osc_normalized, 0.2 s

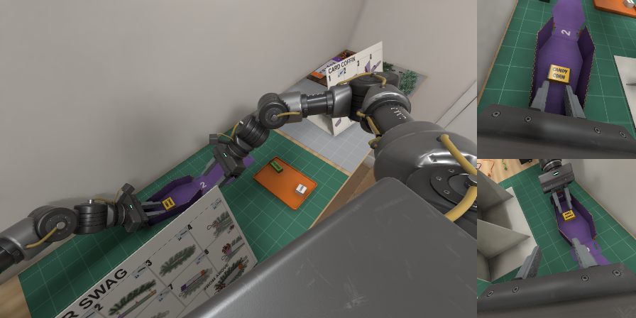R 471 -154 991, 5 70 -71, 100 -7 0, 60. L 530 25 879, 9 -72 -69, -99 -12 0, 30. Base. Head -31 51. Camera 113 -40 1549, 54 -33 -78, -52 -85 0

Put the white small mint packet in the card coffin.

[-0.172, -0.301, 0.038, 0.016, -0.002, -0.233, -0.09, 0.000, 0.000, 0.000, 0.000, 0.000, 0.000, 0.46, 0.000, 0.000, 0.000, 0.000, 0.000]
